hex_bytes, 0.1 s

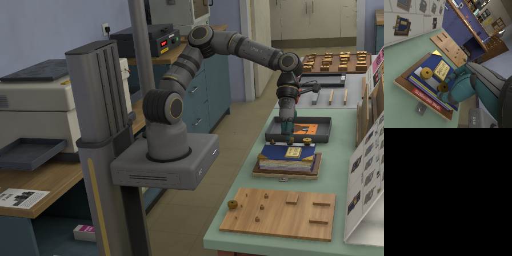R 230 515 1261, 0 100 1, -39 1 -92, 16, tips 13 19 104, 14 58 105, 5 38 53. Base. Camera 588, -3 34 94, 99 10 0

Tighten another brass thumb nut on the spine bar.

8008008008067FC581CC28008008008008008008007F881C800800800
